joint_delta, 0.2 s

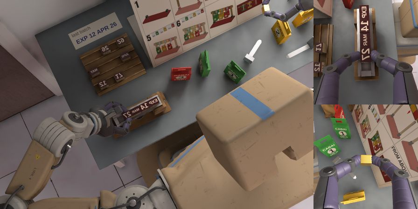R joints 29 78 -8 119 -70 26 153, 357 -300 188, 26 70 -67, 94 -35 0, 14, tips 0 -15 145, 0 15 146. L joints 72 69 -70 133 -63 11 155, 283 203 101, -1 -59 -81, -100 1 0, 14, tips 0 16 145, 0 -15 146. Torso joints 420. Base. Camera 64 221 1377, 16 -9 -98, -46 -89 0

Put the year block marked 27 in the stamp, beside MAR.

R500500500500500500500487t500520491i500471484 L497499499498502497497486t500486494i500521490
